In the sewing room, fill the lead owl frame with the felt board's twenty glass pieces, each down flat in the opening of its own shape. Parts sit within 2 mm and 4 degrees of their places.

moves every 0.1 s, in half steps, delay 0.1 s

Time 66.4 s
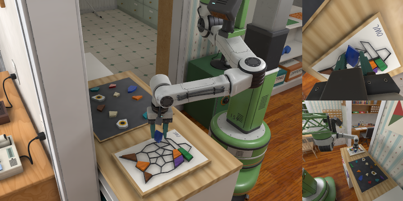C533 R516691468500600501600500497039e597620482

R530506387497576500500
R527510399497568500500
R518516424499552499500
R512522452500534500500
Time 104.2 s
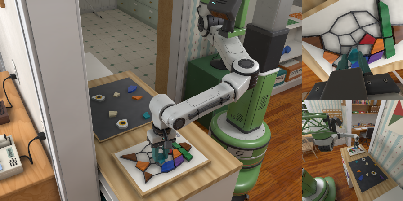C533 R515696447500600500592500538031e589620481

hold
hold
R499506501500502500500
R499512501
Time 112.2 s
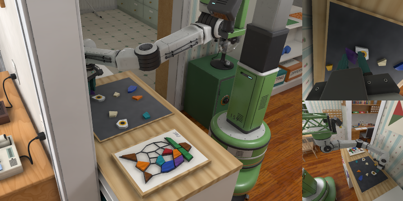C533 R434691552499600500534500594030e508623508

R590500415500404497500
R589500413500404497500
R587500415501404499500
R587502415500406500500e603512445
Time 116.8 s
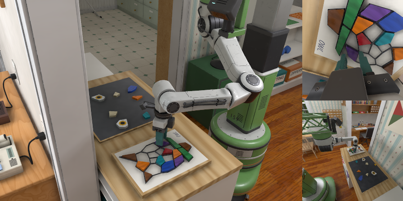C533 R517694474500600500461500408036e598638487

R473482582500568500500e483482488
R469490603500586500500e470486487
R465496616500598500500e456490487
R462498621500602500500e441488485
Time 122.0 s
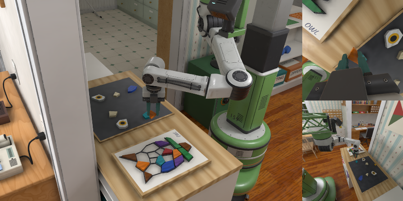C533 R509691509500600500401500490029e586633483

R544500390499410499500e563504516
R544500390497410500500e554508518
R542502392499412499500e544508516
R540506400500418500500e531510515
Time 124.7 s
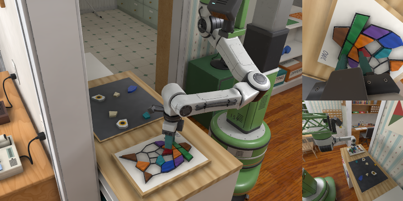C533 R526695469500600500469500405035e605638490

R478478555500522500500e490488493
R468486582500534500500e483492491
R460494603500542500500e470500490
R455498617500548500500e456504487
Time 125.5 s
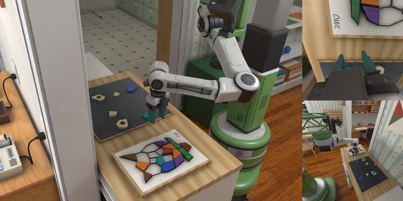C533 R510691508500600499423499436050e587639485

R455500622501552499500e394506494
R452500622501550501500e385506503
R452500622501550501500
R452500622500550500500
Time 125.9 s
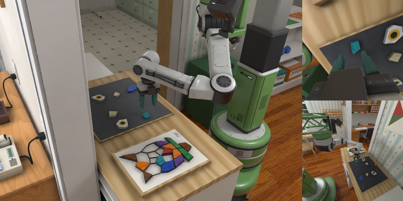C533 R501691531500600500407500464050e569639485

R452500622500550500500e367508535
R453498621500550500500e366500543
R453500621501550501500e371498556
R452502620501550501500e377498566
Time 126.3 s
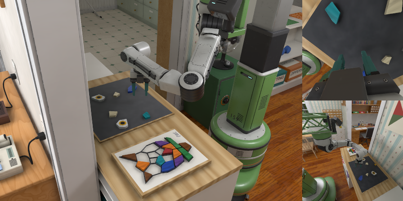C533 R491691557500600499400500501050e541641492

R456508610500546500500e394500566
R463516594500538500500e416504565
R475524566501528501500e448508547
R484526541501518501500e473508529
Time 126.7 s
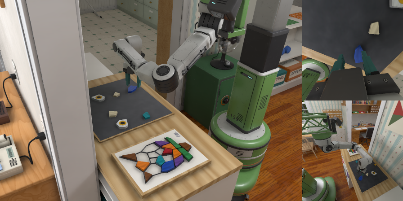C533 R482693580500600499406501534050e518641506

R493518518
hold
hold
hold
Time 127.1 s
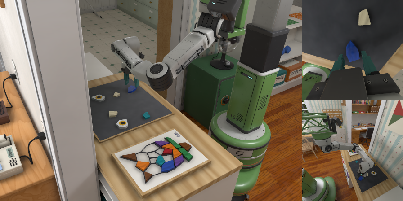C533 R480697585500600500409500541050e514642510

hold
R501512499
R501526499
R501528499
R500520500
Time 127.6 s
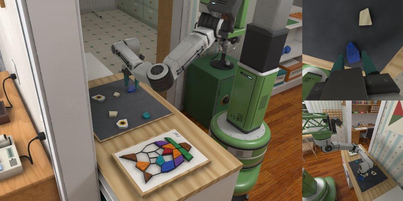C533 R480700585500600500409500541050e515643510

hold
hold
hold
R500500500500502500485
hold
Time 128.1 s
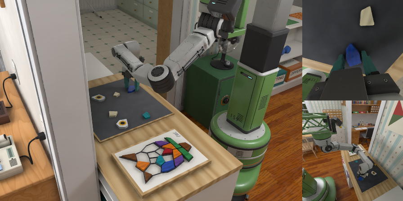C533 R480702585500600500409500541050e515645511

hold
hold
hold
hold
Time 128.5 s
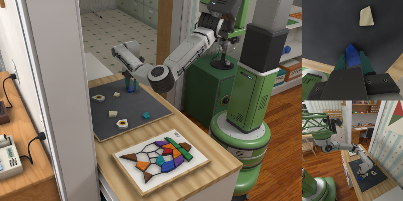C533 R480702585500600500409500542040e515645511

hold
R501498501500500500494
hold
R500500500
hold
R500492500
R500478500
R502464493
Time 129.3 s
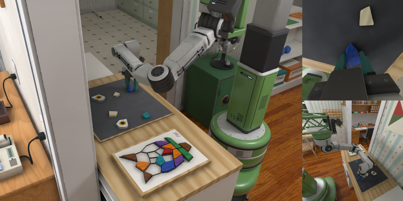C533 R480701585500600500409500542040e515645511

R504454482500502500500e503472480
R509456458501506499500e520468463
R516468431500510500500e546472447
R521480404500512500500e572476433
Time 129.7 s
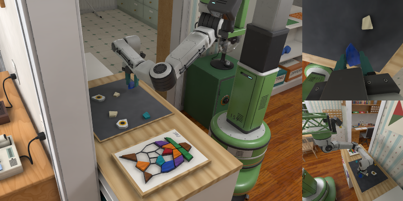C533 R482692576500600500411500545040e520638503

R526492389499514499500e590474426
R527498379499516499500e603476431
R527498376500518500500e610474438
R529498375500518500500e611472448
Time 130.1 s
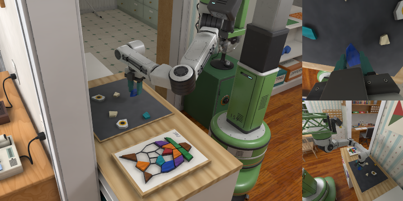C533 R486691555500600500416500554040e535635492

R529500375499516499500e607470458
R527500376499516499500e599470467
R528500377500518500500e596470476
R528498377500518500500e589472483
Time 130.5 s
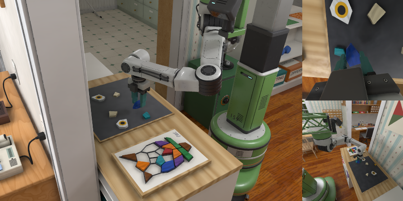C533 R493691525500600500425500566040e563627481

R527498376500516500500e581472488
R527500376499516499500
R527498376497516500500
R527500376499518501500
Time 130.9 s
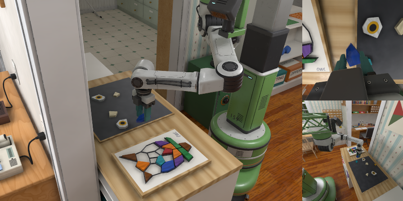C533 R499691498500600500433500574040e579622480

R527500376500518500500e542486501
R526504383500516500500e528486500
R524508396499514501500e518494502
R519516420499512501500e510502502
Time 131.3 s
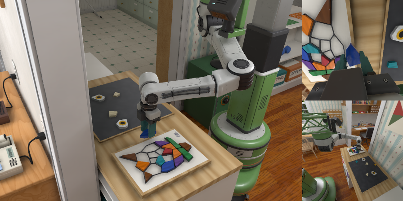C533 R505692474500600501442499582040e586620480

R512520446497508500500
R505518470
R502508490500502500500
hold
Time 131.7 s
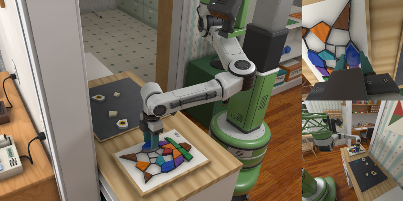C533 R506696466500600500446500584040e586622480

hold
hold
R500506500
R500514500
R500516500
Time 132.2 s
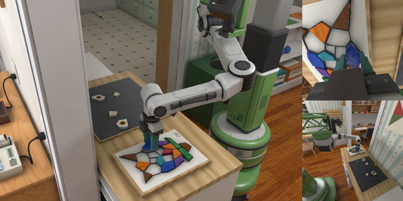C533 R506697466500600500446500584040e586622480

R501514501500500500510
R501510501500500500506
R500504500
hold
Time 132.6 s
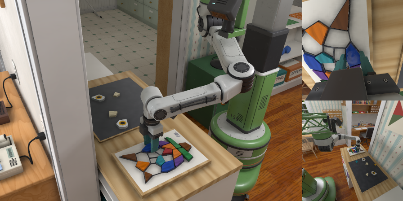C533 R506699466500600500446500584046e586624481

hold
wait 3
R500488500
R500476503500500500504
R493468510500496500500
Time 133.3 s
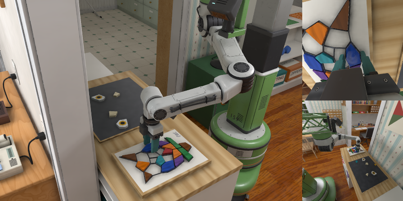C533 R506698466500600500446500584046e586623480

R483466522500490500500
R467472543500484500500e475484494
R454482564500476500500
R440492581500470500500
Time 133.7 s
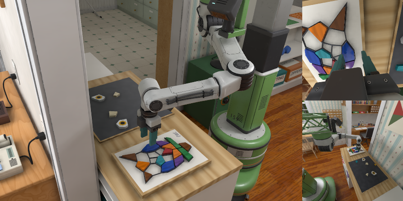C533 R501692472500600500438500579050e581620480

R432496591500466500500
R429498597500464500500e422512503
R429498597500462500500e416506506
R428500598500464500500e411510512
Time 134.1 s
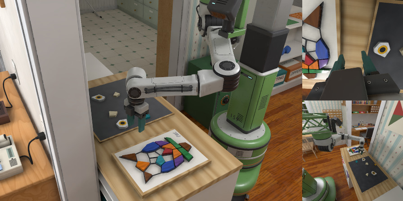C533 R487691492500600500421500561050e566622480

R427500597501464501500e411516517
R428500595501464501500e408514523
R431502592500464500500e409514527
R437510587500466500500e416516531
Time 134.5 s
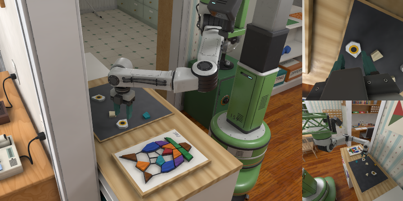C533 R472691512500600500407500538050e546625485

R445516576500472500500e430518532
R461522552501480501500e450518526
R476526532501488501500
R490518515500494500500
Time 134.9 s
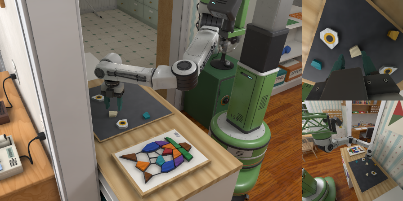C533 R461695526500600500402500520050e535629490

R497506506
hold
hold
hold
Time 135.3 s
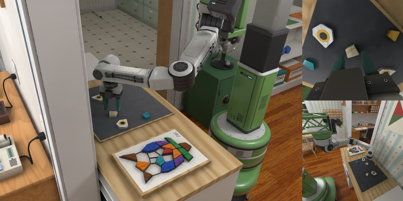C533 R460697527500600500402500518050e534630491

hold
R500512500
R500526500
R501526499
R501518499
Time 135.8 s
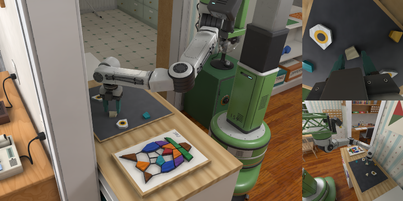C533 R460701527501600500402501518050e534632491

R500508500
hold
hold
R501500501500500500485
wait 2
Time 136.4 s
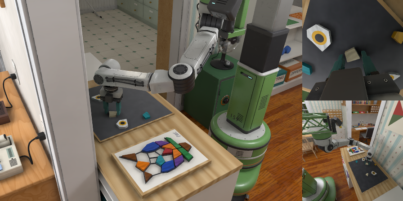C533 R461702527501600500402501518050e534633492

R500498500
hold
hold
hold
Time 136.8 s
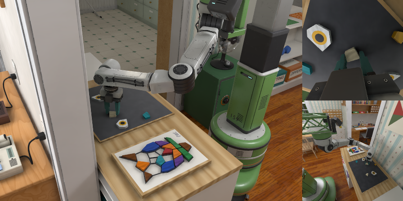C533 R461702527501600500402501518039e534633492

hold
R500500500499500501495
hold
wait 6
R500486500
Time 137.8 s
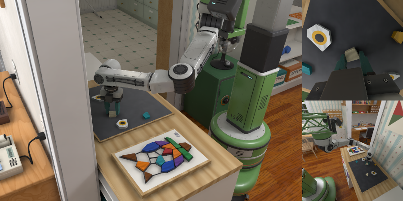C533 R461702527500600500402500518038e534633492

R503472497
R509458489500498500500
R520454478e523472481
R537462455501496499500e550474471
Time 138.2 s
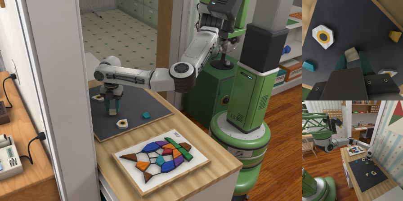C533 R462696525500600499402500518038e537629489

R556474434501494499500e571482467
R570486417500490500500e591492467
R579494406500490500500e605494470
R585500401500490500500e606494477
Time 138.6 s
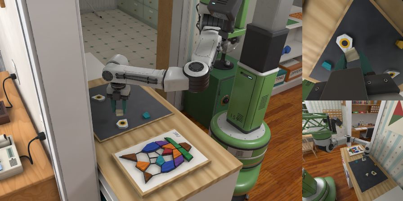C533 R474691511500600500401500512038e555626482

R585500401500490500500e602492484
R583500402500490500500e598494491
R583498402501490499500e592494497
R583500402500492497500e588492501
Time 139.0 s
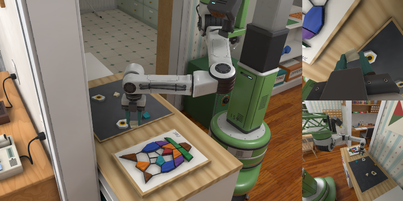C533 R492691490499600500400499505038e577625480

R583500402499490499500e579488504
R583500402500490500500e575492508
R583502402500490500500e569494511
R575506410499492499500e552498511
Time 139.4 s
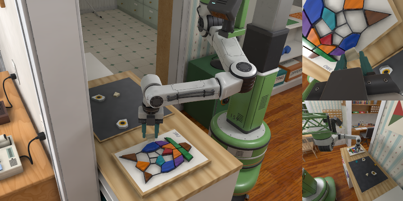C533 R510691469500600501400500498038e593623482

R563512424497492500500e539500509
R545518448e524506507
R529520466500496500500e514508506
R513514485
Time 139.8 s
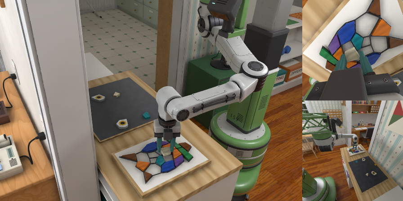C533 R522694455500600500400500494038e599624484

hold
hold
hold
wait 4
R499506501
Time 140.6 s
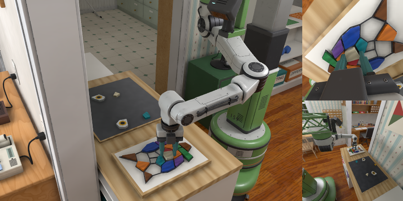C533 R523696453500600500400500493038e599625484

R499512501
R500514503
R501508501500502500510
R500504500500502500506
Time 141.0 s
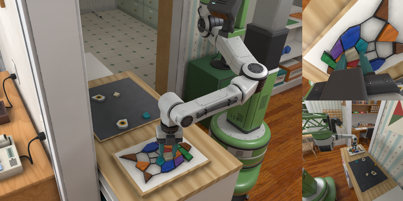C533 R523698454500600500400500493038e599626484

R500502500
hold
hold
hold
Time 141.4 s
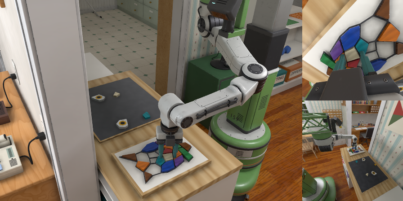C533 R523698453500600500400500494044e598626484

hold
hold
R500488500
R500476503500500500503
R497470511500502500500
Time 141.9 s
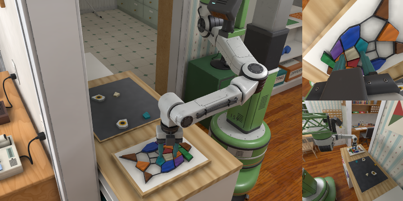C533 R523696454500600500400500494044e599625484

R493472527500506500500
R485478551500514500500e504488499
R479484573500520500500e500488497
R472492594500524500500e494494497
